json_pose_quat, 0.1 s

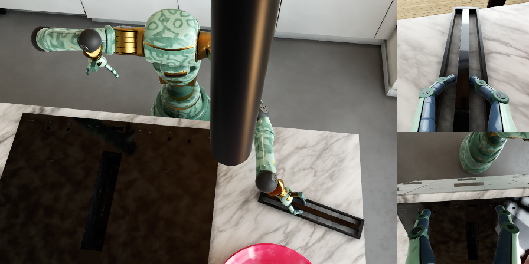R 238 -202 187, 0 0 -100, 0 100 0, 83, tips 0 -50 96, 0 49 97. L 557 478 7, 17 74 -66, 96 -27 -6, 17, tips 0 14 96, 0 -14 97. Camera 1041 230 1397, -46 -7 -89, -11 99 -2
{"right": {"position": [0.238, -0.202, 0.187], "rotation": [0.001, 0.000, -1.000, 0.001], "gripper": 0.083, "thumb": [0.000, -0.050, 0.096], "index": [0.000, 0.049, 0.097]}, "left": {"position": [0.557, 0.478, 0.007], "rotation": [0.271, -0.732, -0.540, -0.315], "gripper": 0.017, "thumb": [0.000, 0.014, 0.096], "index": [0.000, -0.014, 0.097]}}

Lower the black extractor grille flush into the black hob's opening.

{"right": {"position": [0.239, -0.202, 0.187]}, "left": {"position": [0.557, 0.478, 0.003], "rotation": [0.270, -0.732, -0.541, -0.313], "gripper": 0.009, "thumb": [0.000, 0.010, 0.096], "index": [0.000, -0.009, 0.097]}}
